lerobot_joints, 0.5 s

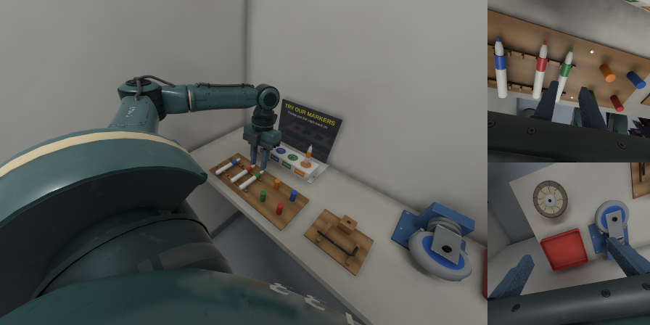R joints 115 37 -100 83 -71 98 -135, 508 -204 266, 0 0 -100, 0 100 0, 110. L joints 83 74 -88 99 98 -92 -146, 400 386 79, -17 -12 -98, 16 -98 9, 32. Torso joints 349. Base. Head 51 41. Camera 82 66 478, 47 59 -66, 78 -62 0
{"right_j1.pos": 115.4, "right_j2.pos": 37.1, "right_j3.pos": -100.1, "right_j4.pos": 82.7, "right_j5.pos": -70.8, "right_j6.pos": 97.9, "right_j7.pos": -134.9, "right_grip.pos": 100, "left_j1.pos": 83.2, "left_j2.pos": 73.6, "left_j3.pos": -88.2, "left_j4.pos": 98.7, "left_j5.pos": 97.8, "left_j6.pos": -91.5, "left_j7.pos": -146.4, "left_grip.pos": 29, "t1.pos": 348.9, "forward.pos": 0.0, "left.pos": 0.0, "turn_left.pos": 0.0, "pan.pos": 51.3, "tilt.pos": 41.4}

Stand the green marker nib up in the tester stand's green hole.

{"right_j1.pos": 115.4, "right_j2.pos": 37.1, "right_j3.pos": -100.1, "right_j4.pos": 82.7, "right_j5.pos": -70.7, "right_j6.pos": 98.0, "right_j7.pos": -134.9, "right_grip.pos": 100, "left_j1.pos": 81.0, "left_j2.pos": 66.3, "left_j3.pos": -91.1, "left_j4.pos": 91.4, "left_j5.pos": 96.5, "left_j6.pos": -98.0, "left_j7.pos": -149.3, "left_grip.pos": 29, "t1.pos": 348.9, "forward.pos": -0.1, "left.pos": 0.1, "turn_left.pos": 0.0, "pan.pos": 51.3, "tilt.pos": 41.4}
